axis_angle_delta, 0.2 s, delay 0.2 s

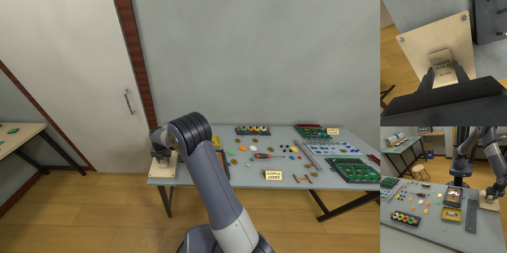R 481 323 845, 1 0 -100, 0 -100 0, 48. Base. Camera 26 156 1504, 77 1 -64, 2 -100 0

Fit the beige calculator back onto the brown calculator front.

position: 0.1 0.1 0.0; rotation: -0.79 0.61 0.00 0.1; gripper: 3.8
base: 0.0 0.0 0.0
